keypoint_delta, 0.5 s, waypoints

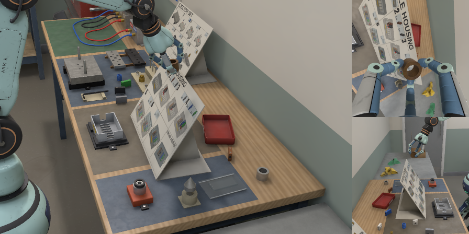R 7 589 1293, 40 87 29, 86 -25 -44, 35, tips 0 -25 147, 23 13 146, -22 13 146. Base. Camera 1784, 2 52 86, 100 -3 0

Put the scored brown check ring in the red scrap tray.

R500500500512495494487503507t500514495i486490494m514491493 B535571449
